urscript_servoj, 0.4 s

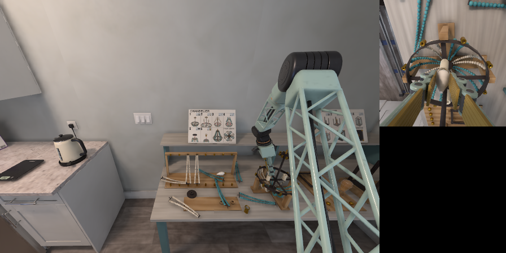R joints 19 46 97 -35 41 110, 768 -386 201, -10 -37 -93, 98 -20 -3, 31. Torso joints 166. Base. Camera 72 209 881, 91 -1 -42, -1 -100 0
servoj([0.3276, 0.8043, 1.6991, -0.6167, 0.7142, 1.9237])
rq_move(210)
set_torso([0.166])
set_base([0.000, 0.000, 0.0000])

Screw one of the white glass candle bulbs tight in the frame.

servoj([0.3503, 0.8935, 1.4785, -0.3998, 1.0029, 2.3634])
rq_move(215)
set_base([0.000, 0.000, 0.0004])
